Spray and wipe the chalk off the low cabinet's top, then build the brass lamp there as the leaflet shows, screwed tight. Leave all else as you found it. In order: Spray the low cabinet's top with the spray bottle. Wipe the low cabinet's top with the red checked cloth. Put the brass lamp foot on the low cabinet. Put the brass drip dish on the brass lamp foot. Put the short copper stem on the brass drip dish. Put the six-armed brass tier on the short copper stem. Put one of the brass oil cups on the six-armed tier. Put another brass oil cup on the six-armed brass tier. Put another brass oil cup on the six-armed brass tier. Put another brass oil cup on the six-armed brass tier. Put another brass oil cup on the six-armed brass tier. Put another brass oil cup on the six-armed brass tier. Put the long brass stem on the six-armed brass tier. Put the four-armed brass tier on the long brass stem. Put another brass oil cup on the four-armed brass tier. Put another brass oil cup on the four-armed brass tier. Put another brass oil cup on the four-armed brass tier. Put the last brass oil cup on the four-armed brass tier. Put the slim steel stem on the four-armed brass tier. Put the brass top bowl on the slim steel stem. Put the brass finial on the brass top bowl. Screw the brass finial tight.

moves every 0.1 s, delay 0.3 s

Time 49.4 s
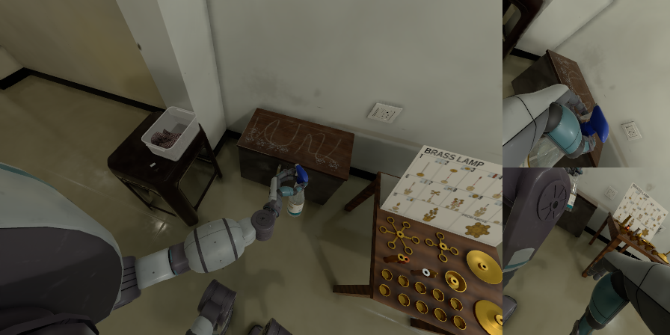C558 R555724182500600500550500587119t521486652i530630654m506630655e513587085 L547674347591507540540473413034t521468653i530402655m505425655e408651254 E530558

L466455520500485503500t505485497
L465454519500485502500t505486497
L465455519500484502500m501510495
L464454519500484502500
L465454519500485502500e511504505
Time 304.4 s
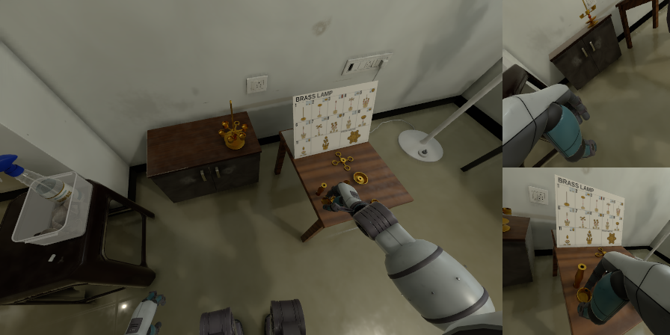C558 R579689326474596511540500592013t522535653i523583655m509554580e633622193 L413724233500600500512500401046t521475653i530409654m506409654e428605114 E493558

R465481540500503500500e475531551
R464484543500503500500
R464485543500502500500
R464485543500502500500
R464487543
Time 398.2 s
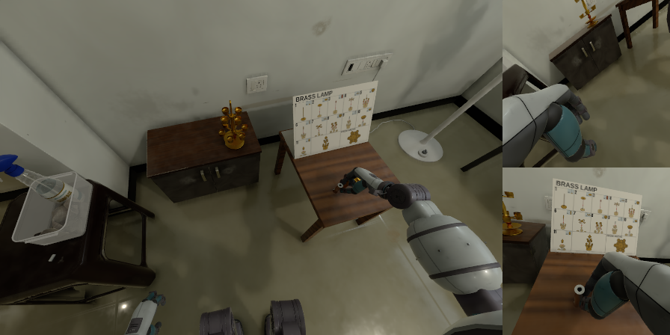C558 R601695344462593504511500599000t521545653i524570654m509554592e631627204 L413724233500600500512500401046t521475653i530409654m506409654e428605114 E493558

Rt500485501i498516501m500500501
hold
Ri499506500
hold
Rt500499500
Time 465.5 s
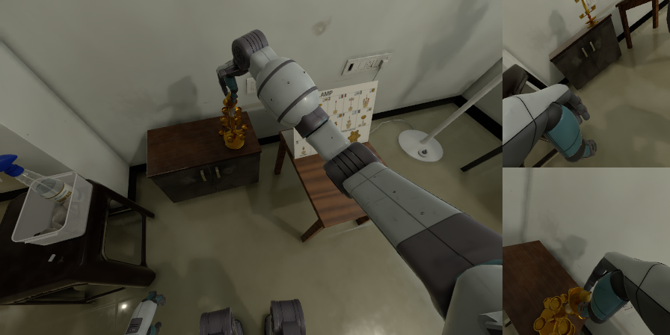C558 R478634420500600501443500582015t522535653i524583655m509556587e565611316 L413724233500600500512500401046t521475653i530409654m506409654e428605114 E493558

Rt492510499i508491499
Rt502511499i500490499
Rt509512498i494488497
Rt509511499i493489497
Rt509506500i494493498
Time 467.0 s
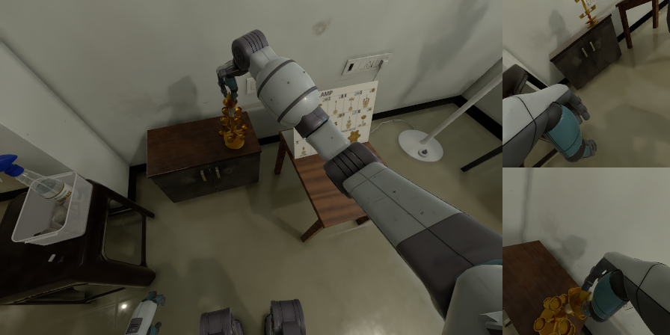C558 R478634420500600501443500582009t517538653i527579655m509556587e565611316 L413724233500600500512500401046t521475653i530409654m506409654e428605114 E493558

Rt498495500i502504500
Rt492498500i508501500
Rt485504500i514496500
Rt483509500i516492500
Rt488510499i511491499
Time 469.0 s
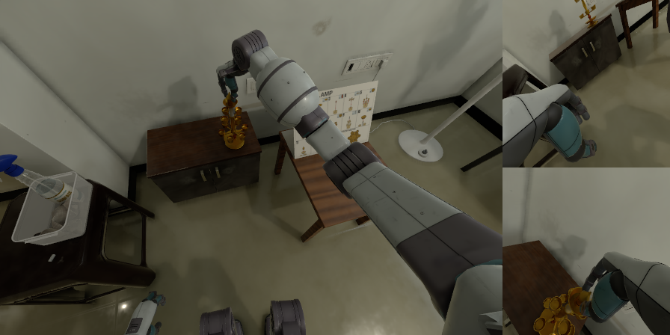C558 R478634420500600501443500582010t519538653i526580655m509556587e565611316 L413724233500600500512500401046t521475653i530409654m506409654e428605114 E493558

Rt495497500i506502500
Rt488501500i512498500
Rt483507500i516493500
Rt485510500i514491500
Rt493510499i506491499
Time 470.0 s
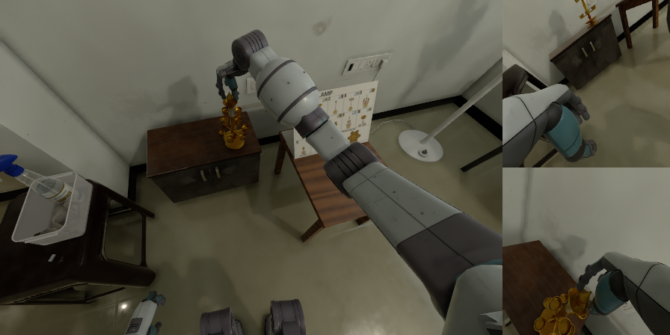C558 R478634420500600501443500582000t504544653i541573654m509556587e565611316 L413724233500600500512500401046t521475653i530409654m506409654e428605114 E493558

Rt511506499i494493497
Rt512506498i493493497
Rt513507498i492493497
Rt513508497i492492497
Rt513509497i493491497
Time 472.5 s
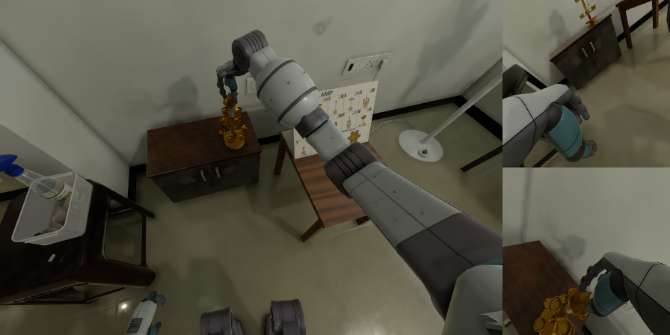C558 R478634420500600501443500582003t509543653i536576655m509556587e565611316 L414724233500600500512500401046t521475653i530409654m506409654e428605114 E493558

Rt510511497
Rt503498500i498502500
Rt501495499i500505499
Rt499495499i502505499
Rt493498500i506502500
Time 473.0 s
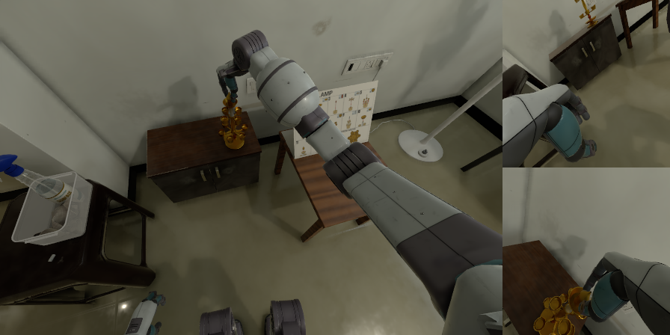C558 R478634420500600501443500582010t521538654i524580655m509556587e565611316 L413724233500600500512500401046t521475653i530409654m506409654e428605114 E493558

Rt486503500i513497500
Rt483508500i516492500
Rt487510500i513490500
Rt496510500i505491500
Rt505511499i497489498
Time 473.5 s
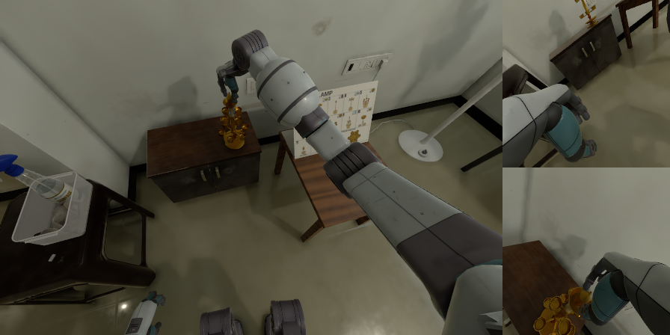C558 R478634420500600501443500582016t515533653i530584655m509556587e565611316 L413724233500600500512500401046t521475653i530409654m506409654e428605114 E493558

Rt509512499i493488497
Rt510507500i494492498
R500500500
Rt511505499i495494497
Rt511506498i493494497
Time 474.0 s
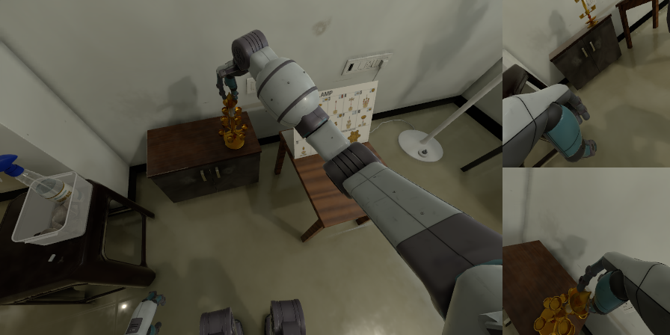C558 R478634420500600501443500582000t506546653i540572654m509556587e565611316 L413724233500600500512500401046t521475653i530409654m506409654e428605114 E493558

Rt513506498i492494497
Rt513507498i492493497
Rt514508497i493492497
Rt513510496i494490496
Ri495489496
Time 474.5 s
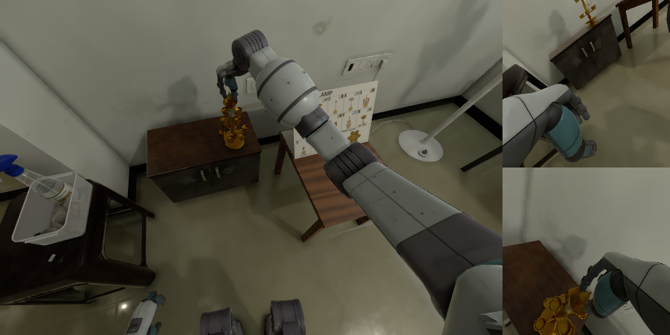C558 R478634420500600501443500582005t510541653i534577655m509556587e565611316 L413724233500600500512500401046t521475653i530409654m506409654e428605114 E493558

Rt504499500i496501500
Rt501496500i498504500
Rt500495500i500505500
R500500500t496497500i504503500
Rt489501500i511499500
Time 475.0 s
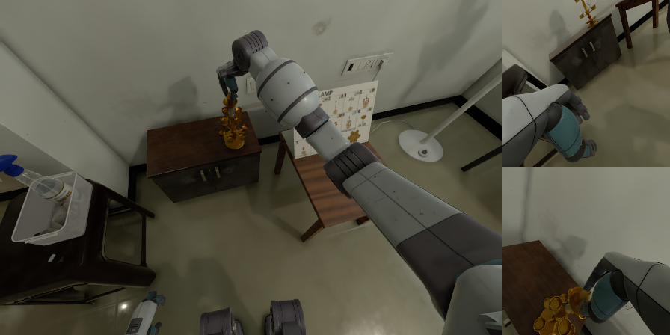C558 R478634420500600501443500582011t521537653i523580655m509556587e565611316 L413724233500600500512500401046t521475653i530409654m506409654e428605114 E493558

Rt484506500i516494500
Rt484509500i515491500
Rt492510499i508491499
Rt501511499i500490498
Rt508512499i494488497
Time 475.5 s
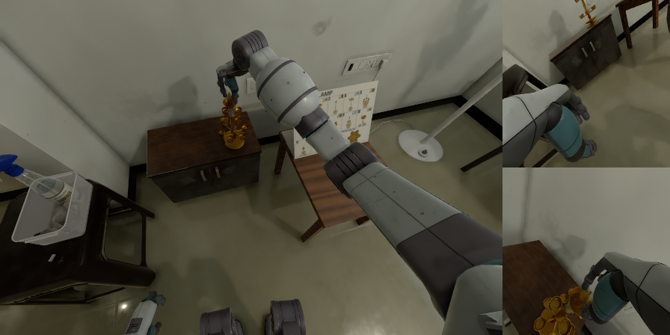C558 R478634420500600501443500582014t511535653i534583655m509556587e565611316 L413724233500600500512500401046t521475653i530409654m506409654e428605114 E493558

Rt509511499i493489497
Rt510506500i495493498
Rt511505500i495494498
Rt512505499i494494498
Rt512505498i493494497
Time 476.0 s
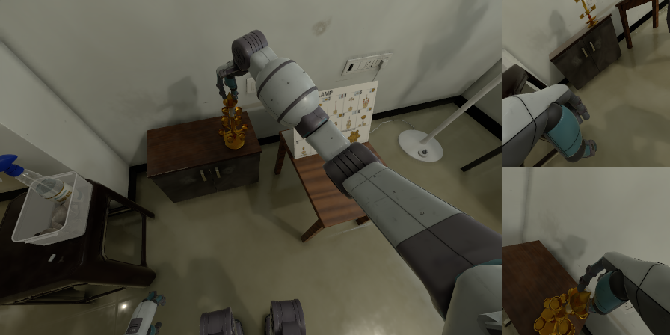C558 R478634420500600501443500582000t505546653i539572654m509556587e565611316 L413724233500600500512500401046t521475653i530409654m506409654e428605114 E493558

Rt513506497i493493496
Rt513508497i492492496
Rt513509497i493491497
Rt511510497i494490497
Rt509511497
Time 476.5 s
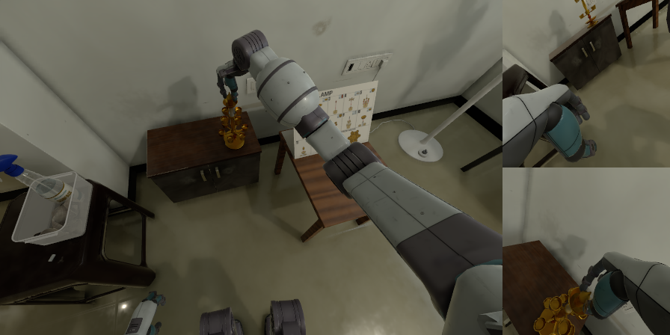C558 R478634420500600501443500582006t511540653i533577655m509556587e565611316 L414724233500600500512500401046t521475653i530409654m506409654e428605114 E493558

Rt503497500i498502500
Rt501495500i500505500
Rt498495500i502505500
Rt492499500i508501500
Rt485504500i514496500
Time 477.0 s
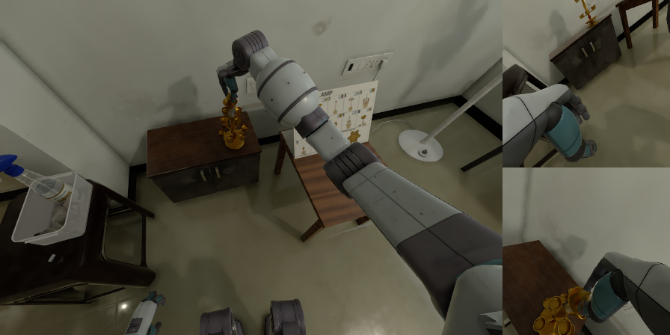C558 R478634420500600501443500582011t521537653i523581654m509556587e565611316 L413724233500600500512500401046t521475653i530409654m506409654e428605114 E493558

Rt483509500i516492500
Rt488510500i511491500
Rt498510499i503491499
Rt507512499i496489498
Rt510512498i493488497
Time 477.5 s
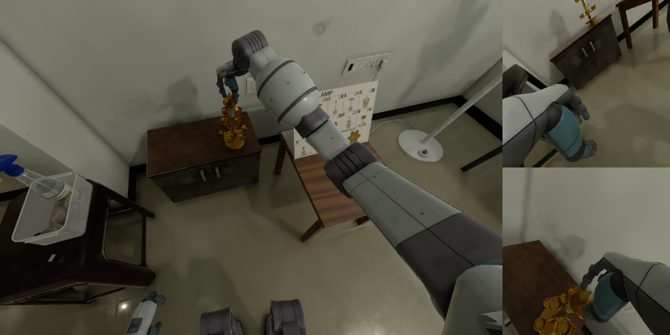C558 R478634420500600501443500582012t508536654i537581655m509556587e565611316 L413724233500600500512500401046t521475653i530409654m506409654e428605114 E493558

Rt510505500i495492498
Ri495493498
Rt510504499i494493497
Rt511505499i493494497
Rt512505498i492493497
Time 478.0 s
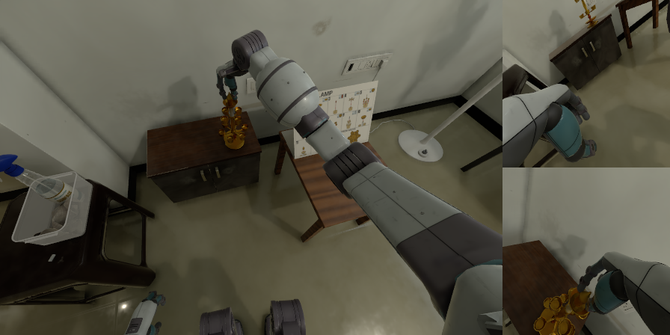C558 R478634420500600501443500582000t506547653i539573655m509556587e565611316 L413724233500600500512500401046t521475653i530409654m506409654e428605114 E493558

Rt513507497i493492496
Rt513508497i493491497
Rt512510497i494490497
Rt511511497
Rt504498500i497501500
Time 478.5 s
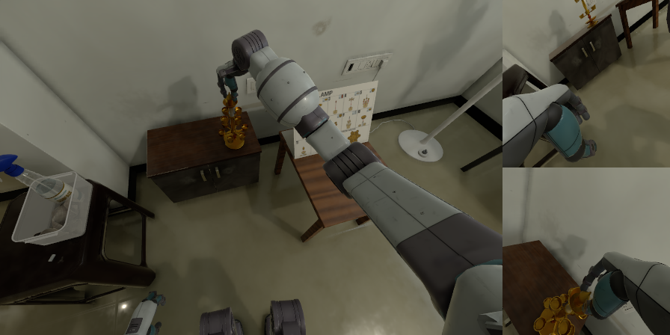C558 R478634420500600501443500582007t513540653i531578655m509556587e565611316 L413724233500600500512500401046t521475653i530409654m506409654e428605114 E493558

Rt502495499i499504499
Rt500495499i500505499
Rt495497500i505503500
R500500500t488502500i512498500
Rt483507500i516493500
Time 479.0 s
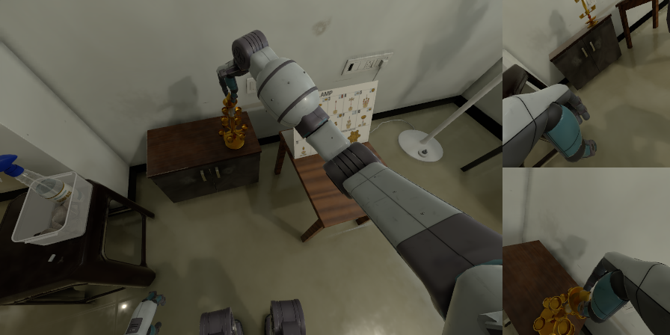C558 R478634420500600501443500582013t521536653i524582655m509556587e565611316 L413724233500600500512500401046t521475653i530409654m506409654e428605114 E493558

Rt485510500i514491500
Rt493510500i506491500
Rt503511500i498490499
Rt509512499i493488497
Rt511507500
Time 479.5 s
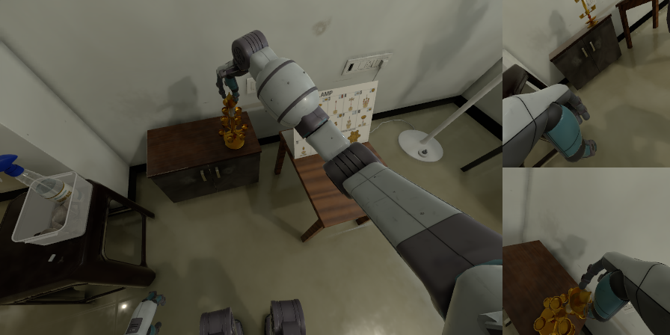C558 R478634420500600501443500582009t505538653i540579655m509556587e565611316 L413724233500600500512500401046t521475653i530409654m506409654e428605114 E493558

Ri495493497
Rt511505499i495493497
Rt511505498i494493497
Rt512506498i493493497
Rt513507498i492493497
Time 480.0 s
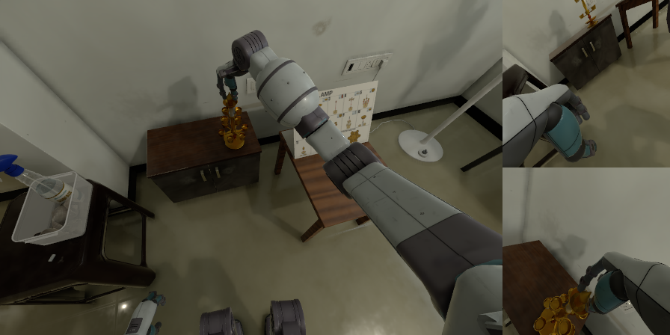C558 R478634420500600501443500582000t506545653i538573655m509556587e565611316 L413724233500600500512500401046t521475653i530409654m506409654e428605114 E493558

Rt513508497i493492496
Rt513509497i494491497
Rt511510497i495489497
Rt505499500i496501500
Rt503496500i498503500
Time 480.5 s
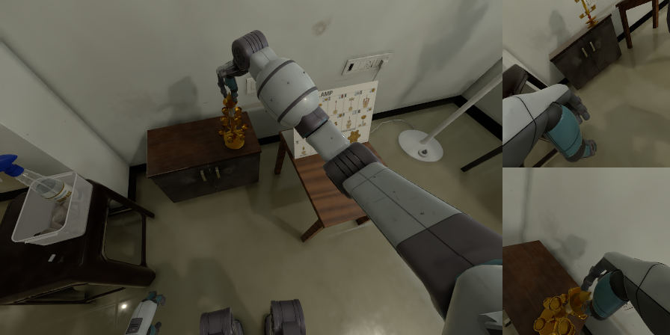C558 R478634420500600501443500582008t514539654i530579655m509556587e565611316 L413724233500600500512500401046t521475653i530409654m506409654e428605114 E493558

Rt502495500i500505500
R500500500t498496499i503503499
Rt491500500i509500500
Rt484505500i514495500
Rt483509500i515491500
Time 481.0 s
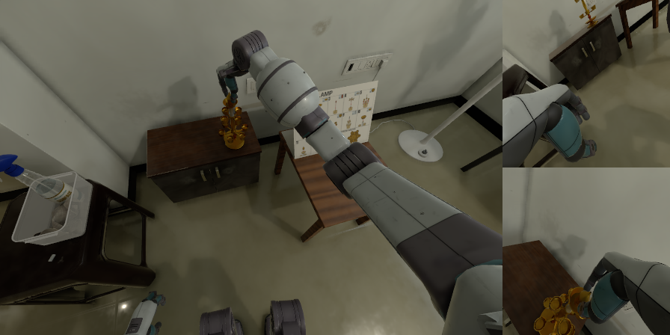C558 R478634420500600501443500582015t522535653i524583655m509556587e565611316 L413724233500600500512500401046t521475653i530409654m506409654e428605114 E493558

Rt490510500i510491500
Rt500511500i502491499
Rt507512499i495489498
Rt510512499i493488497
Rt510506500i495492498
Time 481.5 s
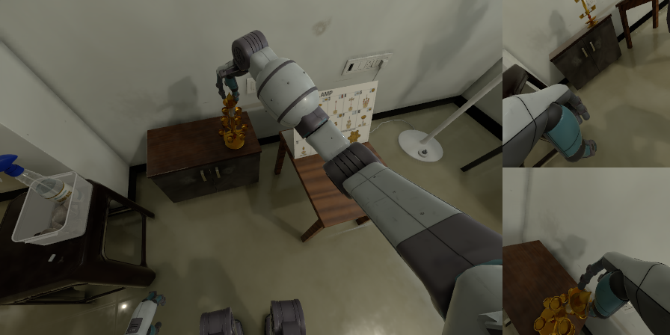C558 R478634420500600501443500582006t503540653i541577655m509556587e565611316 L413724233500600500512500401046t521475653i530409654m506409654e428605114 E493558

Rt510504499i495493497
Rt511504499i494494497
Rt512504498i493494497
Rt513505498i492494497
Rt514507498i492493497
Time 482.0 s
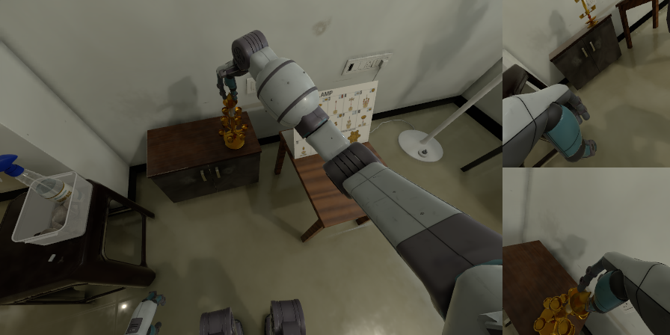C558 R478634420500600501443500582000t507546654i539573655m509556587e565611316 L413724233500600500512500401046t521475653i530409654m506409654e428605114 E493558

Rt514508497i492492496
Rt514510497i494491497
Ri496490497
Rt508508498i499492498
Rt506500499i500499499
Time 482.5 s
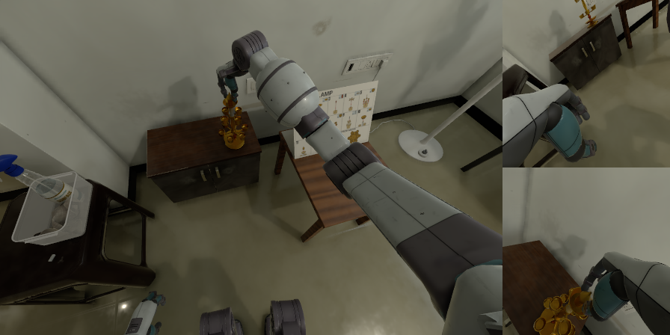C558 R478634420500600501442500582008t513539653i529579655m509556587e565611316 L414724233500600500512500401046t521475653i530409654m506409654e428605114 E493558

Rt505494500i500505500
hold
hold
hold
hold
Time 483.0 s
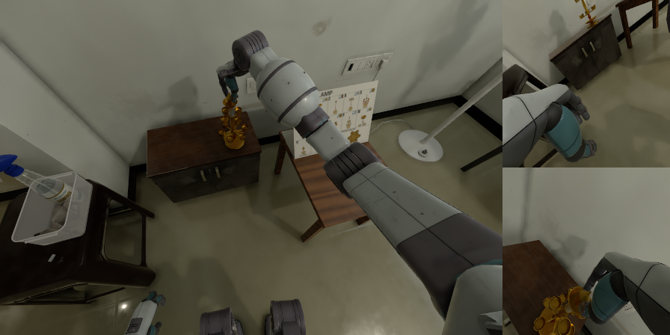C558 R479634420500600501443500582012t520536653i524582655m509556587e565611316 L413724233500600500512500401046t521475653i530409654m506409654e428605114 E493558

R500501500
Rm500499502
Rt500498500i499500500m500499505
Rm500499505
Rt500498501i499501501m500500504
Rt499491502i500510502m499498509
Rt500481503i502522503m498508533
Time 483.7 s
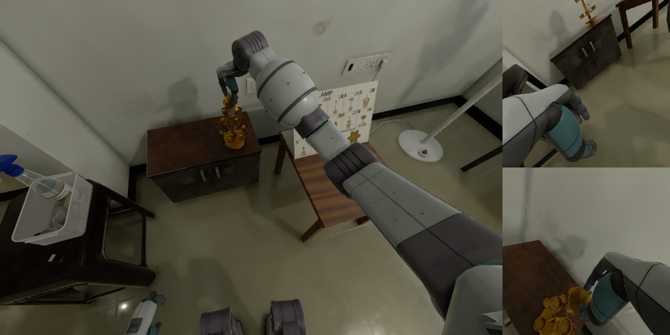C558 R478634420500600501443500582017t522533653i524585655m509555589e565611316 L413724233500600500512500401046t521475653i530409654m506409654e428605114 E493558

Rt500467501i507534500m497538555
Rt501466498i509531498m500564551
Rm501562529
Rt500485496i505511497m503538507
Rt500493498m502519499
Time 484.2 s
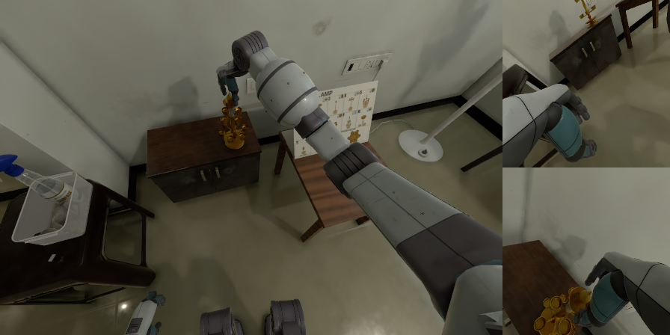C558 R478634420500600501443500582051t521513656i525607658m507562626e565611316 L413724233500600500512500401046t521475653i530409654m506409654e428605114 E493558

Rm501510499
hold
hold
hold
hold
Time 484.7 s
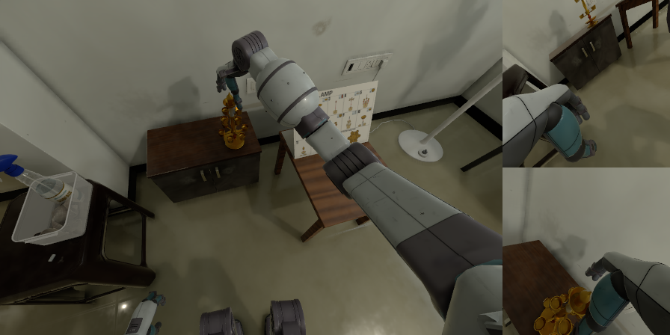C558 R478634420500600501443500582119t522486652i533627655m509628654e565611316 L413724233500600500512500401046t521475653i530409654m506409654e428605114 E493558

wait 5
R500497500t500508501i500498500m500497500
R500495499t500511501i500495500m500494500
Rt500513501i500492500m500490500
R500498500t500511500i501494498m500489500
Rt500511500m500489500
Rt499511500i500496499m500489500
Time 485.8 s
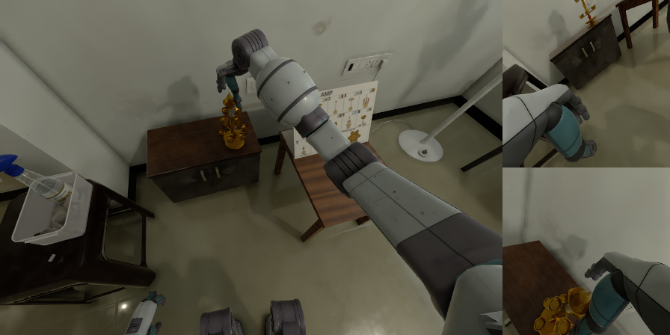C558 R478633420500600501443500582108t522495653i533620657m509626654e565611316 L413724233500600500512500401046t521475653i530409654m506409654e428605114 E493558

Rt499511500i500494500m500489500
Rt500512500i500491500m500489500
Rt500512500i500489500m500489500
Rt500510500i500489500m500489500
Rt500508500i500489500m500489500
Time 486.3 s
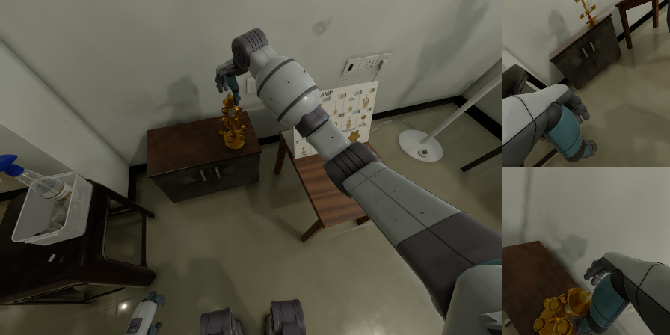C558 R478633420500600501443500582078t521512653i534612655m509608654e565611317 L413724233500600500512500401046t521475653i530409654m506409654e428605114 E493558

Rt500501500i500489500m500494500
Rt500501500i500495500m500495500
Rt500501500i500495500m500496500
Rt500502500i500496500
Rt500502500i500497500m500499500
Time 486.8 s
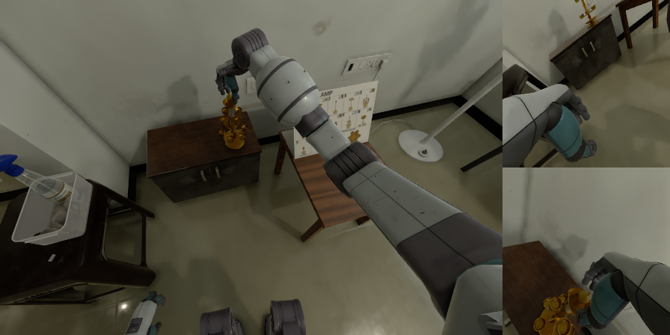C558 R478633420500600501443500582051t521523653i534595655m509594654e565611317 L413724233500600500512500401046t521475653i530409654m506409654e428605114 E493558

Rt501514498i499493499m500494499
Rt500502500i500498500m500498500
Rt500503500i500496500m500496500
Rt500500501i501497501m501496501
Ri500496500
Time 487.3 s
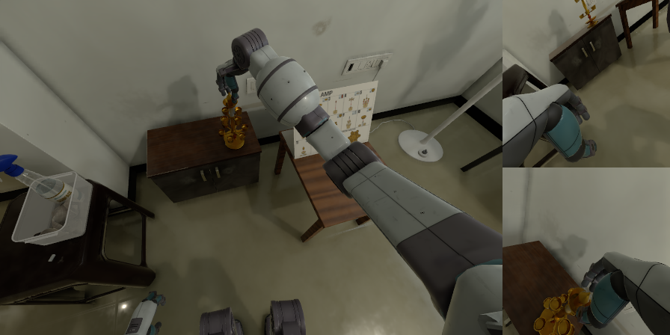C558 R478633420500600501443500582037t522530652i533588654m509588654e565611317 L413724233500600500512500401046t521475653i530409654m506409654e428605114 E493558

Rt500503500i500495500m500495500
Rt500504500i500494500m500495500
Rt500504500m500495500
Rt500504500i500495500m500495500
Rt500504500m500495500
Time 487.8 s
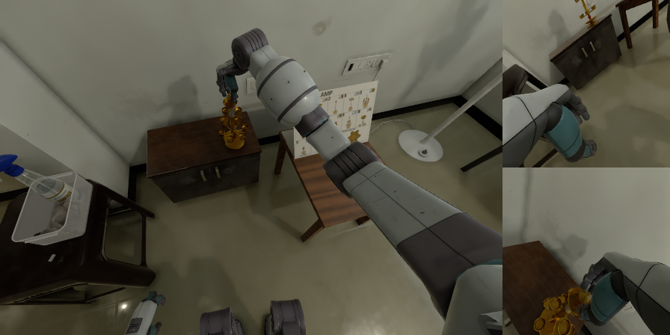C558 R478633420500600501443500582030t522532653i534583655m509582655e565611317 L413724233500600500512500401046t521475653i530409654m506409654e428605114 E493558

Rt499504500i500499500m500494500
Rt499500500i500498499m500499499
Rt501513496i499491497m499493496
R500501499t503526491i498485495m499487493
Rt504534486i497481493m499483492
Rt504532487i497482494
Rt504532487i496482494
hold
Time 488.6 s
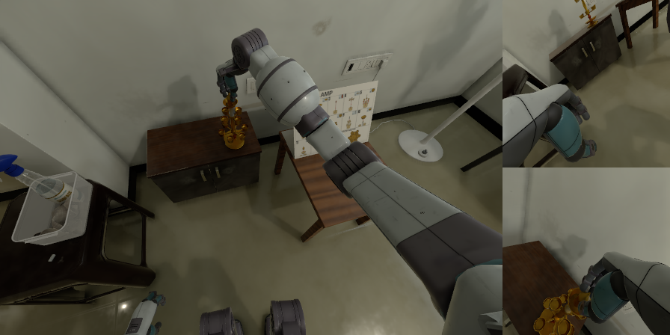C558 R478633420500600501443500582017t522539652i534577654m509575654e565611317 L413724233500600500512500401046t521475653i530409654m506409654e428605114 E493558

hold
Ri497481493
hold
R499502500
R499505500
R499507500
R499508500
R499509500
R500510500
R500510500500504500500
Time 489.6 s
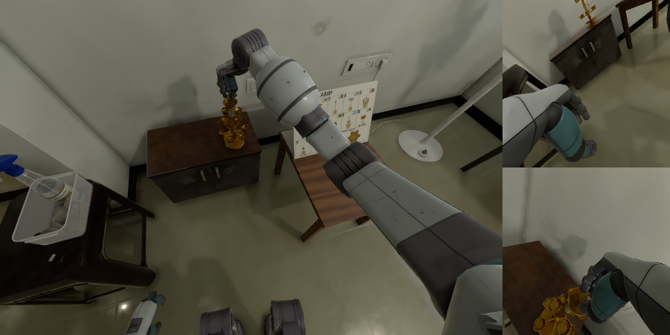C558 R478633420500600501443499582016t522541652i534577655m509576654e565611317 L413724233500600500512500401046t521475653i530409654m506409654e428605114 E493558

R499510500499510500500
R499511500499515500500
R499511500499517500500
R500511500500518500500
R500511500500519500500
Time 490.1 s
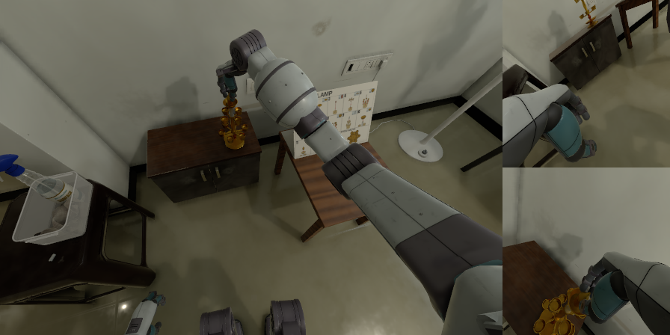C558 R478633420500600501450499587016t520540652i534576654m509576654e564612317 L413724233500600500512500401046t521475653i530409654m506409654e428605114 E493558

R501511500499519500500
R500511501499518500500
R500511501499518500500
R501511501500519500500t508528490i497486495m498484493
R501512500499519500500t508524492i498488496m498486494
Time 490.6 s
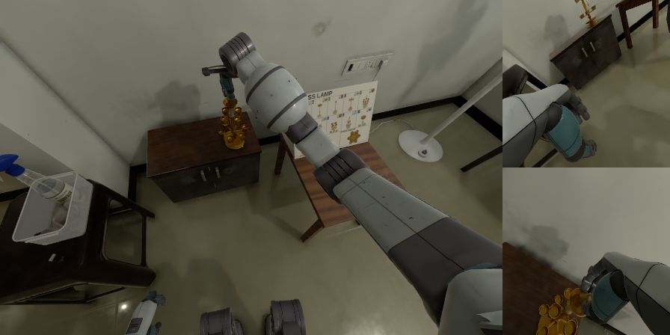C558 R478633420500600501478499598015t516541651i534575654m510577654e559615315 L413724233500600500512500401046t521475653i530409654m506409654e428605114 E493558

R501512500499519500500t508520494i498491497m499488495
R501511501499519499500t508515497i498493498m499490497
R500512501500519499500t508510498i498495498m500492497
R500512501499519500500t508507499i499497499m500494498
R501512500499519500500t509503500i499500500m500496499
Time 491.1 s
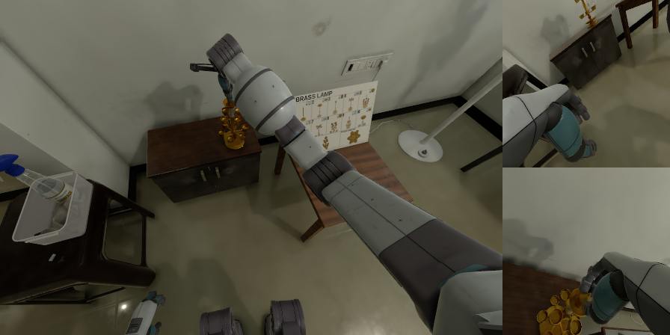C558 R478633420499600501508499600015t514541651i534574654m509577654e551616314 L413724233500600500512500401046t521475653i530409654m506409654e428605114 E493558

R501511500499519500500
R500511500500519499500
R499507501500518499500t504507499i499495499m500497499
R498505500500518500500t501509498
R499505500500515500500t501510498m500497499
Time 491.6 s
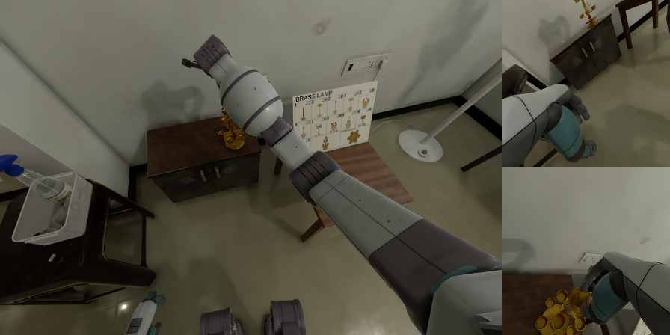C558 R478635420499600501538500592020t518537652i534576654m509576654e542615313 L413724233500600500512500401046t521475653i530409654m506409654e428605114 E493558

Rt502511498m500496499
hold
Rt504512497i499494498m500494498
hold
R500501501500500500500t503510498i499495499m499495499
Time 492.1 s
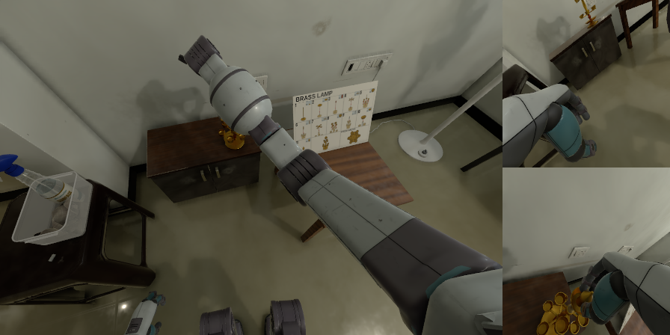C558 R478635420500600501557499582019t515537652i534576654m509577655e535614313 L413724233500600500512500401046t521475653i530409654m506409654e428605114 E493558

Rt501503500i500499500m500498500
Rt500499500i500501500m500501500
hold
Ri500502500m500502500
Rt501500500m500502500
Rt501498500i500504500m500504500
Rt501496500
hold
Rt501498500i500503500m500502500
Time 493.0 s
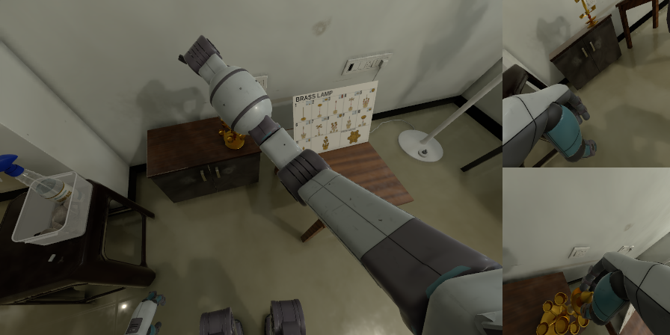C558 R478636420500600501557499582023t515535652i534577655m509579655e535614313 L413724233500600500512500401046t521475653i530409654m506409654e428605114 E493558

Rt503501501
R500499499t504502501e503498502
Rt504501500e505496504
R500499500t503501500
R500500500499500500500t502500500
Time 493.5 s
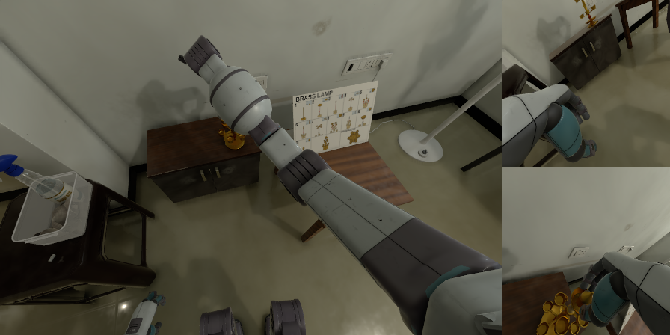C558 R478636420500600501557499582030t517532653i534582654m509583655e535614313 L413724233500600500512500401046t521475653i530409654m506409654e428605114 E493558

hold
R500500500
hold
R501499500
R502497500
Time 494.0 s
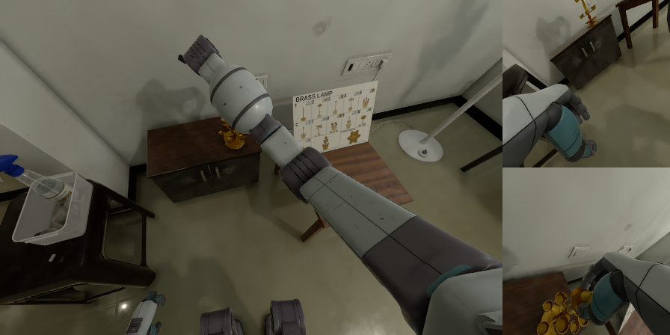C558 R477636420500600500557500582030t521533653i534583654m509583655e536613314 L413724233500600500512500401046t521475653i530409654m506409654e428606114 E493558

R502496499
hold
hold
hold
Rt500503500i499497500m500496500
Rt500505500i499495500m500494500
